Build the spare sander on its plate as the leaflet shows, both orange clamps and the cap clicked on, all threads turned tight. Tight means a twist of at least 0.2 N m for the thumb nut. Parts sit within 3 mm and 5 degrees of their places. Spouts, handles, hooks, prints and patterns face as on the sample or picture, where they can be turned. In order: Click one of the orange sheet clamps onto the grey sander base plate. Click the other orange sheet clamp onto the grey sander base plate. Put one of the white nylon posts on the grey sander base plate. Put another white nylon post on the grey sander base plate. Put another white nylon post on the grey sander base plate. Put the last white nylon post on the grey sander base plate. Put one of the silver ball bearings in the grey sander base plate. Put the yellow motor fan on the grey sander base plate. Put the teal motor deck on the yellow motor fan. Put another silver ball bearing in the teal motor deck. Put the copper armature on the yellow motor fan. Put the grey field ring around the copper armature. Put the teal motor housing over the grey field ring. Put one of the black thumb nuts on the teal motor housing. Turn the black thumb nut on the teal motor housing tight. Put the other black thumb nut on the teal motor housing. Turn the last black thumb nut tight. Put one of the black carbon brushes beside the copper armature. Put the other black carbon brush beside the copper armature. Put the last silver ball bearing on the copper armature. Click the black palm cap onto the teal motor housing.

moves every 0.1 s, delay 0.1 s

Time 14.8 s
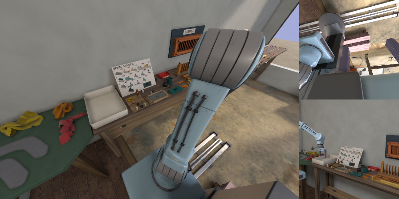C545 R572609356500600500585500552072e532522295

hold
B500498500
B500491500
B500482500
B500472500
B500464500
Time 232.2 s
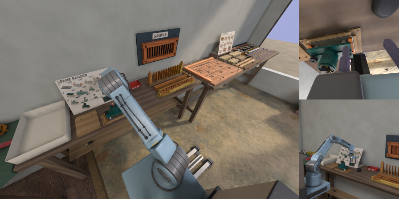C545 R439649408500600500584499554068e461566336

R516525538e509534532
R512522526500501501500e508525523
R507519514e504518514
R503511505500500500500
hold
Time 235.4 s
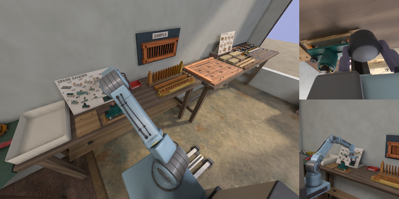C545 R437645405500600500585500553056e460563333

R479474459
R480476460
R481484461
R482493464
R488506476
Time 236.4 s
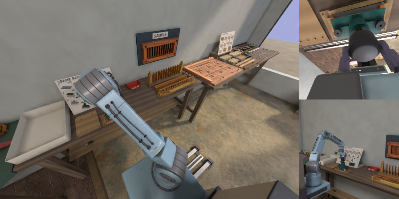C545 R422636376500600500585500553056e457551311

R500505500
R501510500
R501513500
R500512500
R500512500
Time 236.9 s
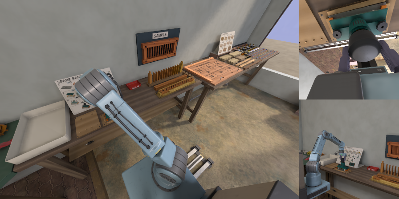C545 R423640376500600500585500553056e456552312

R500511500
R500509500
R500507500e495504499
R500509500
R500512500
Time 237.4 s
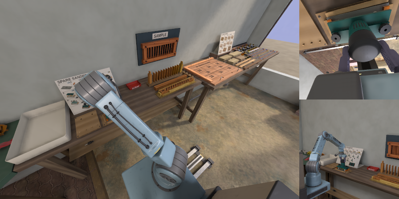C545 R422644376500600501585500553056e454554312

hold
R500512500
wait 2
R500509500
R500506500
R500503500
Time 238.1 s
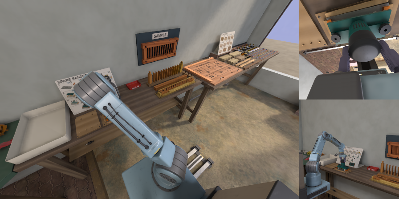C545 R422645377500600501585499553056e454554312

R500500500
R500499500
hold
hold
R499500499499500500511
hold
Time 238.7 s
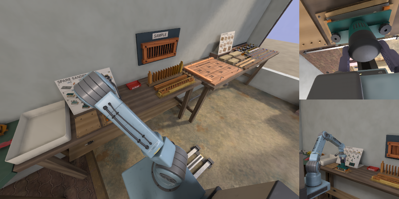C545 R423644376500600500585500553056e454554312

hold
hold
hold
hold
R500491500
R500479499
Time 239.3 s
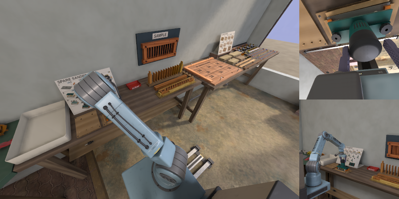C545 R422644376500600499585500553067e454554312

R502466494
R506459488
R515463477
R522472469
R519482472
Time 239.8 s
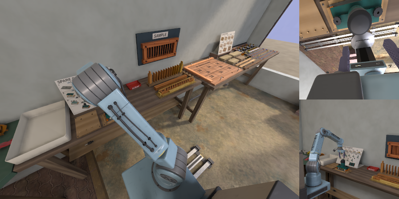C545 R427626369500600500585500553067e462544305

R514489480
R507496490
hold
hold
hold
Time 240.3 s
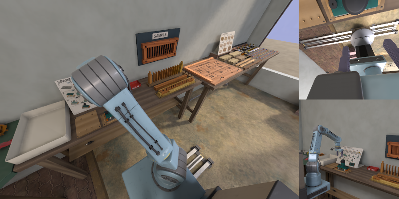C545 R432622361500600499585500553067e470537298

hold
hold
hold
R500500500501500500500
hold
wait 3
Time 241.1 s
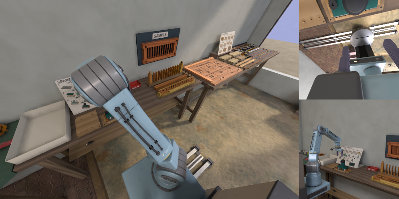C545 R432622361500600500585500553067e470537298

hold
hold
hold
hold
hold
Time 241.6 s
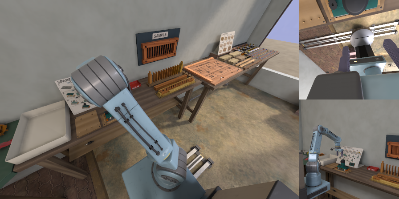C545 R432622361500600500585500553067e470537298

done
